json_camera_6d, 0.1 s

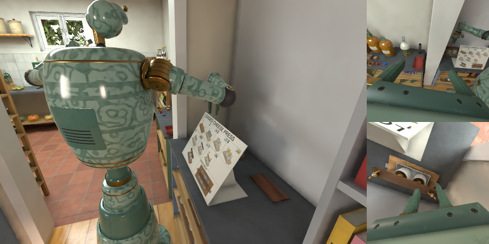R 195 -63 1104, 0 93 37, -77 -23 59, 40. L -521 -402 1156, 87 33 35, 18 46 -87, 110. Base. Camera 593, -1 -93 -38
{"right": {"position": [0.195, -0.063, 1.104], "rotation": [-0.632, 0.290, -0.719, -0.775, -0.231, 0.588], "gripper": 0.040}, "left": {"position": [-0.521, -0.402, 1.156], "rotation": [0.451, -0.823, -0.345, 0.177, 0.461, -0.869], "gripper": 0.110}, "base": [0.000, 0.000, 0.000]}

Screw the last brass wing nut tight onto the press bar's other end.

{"done": true}
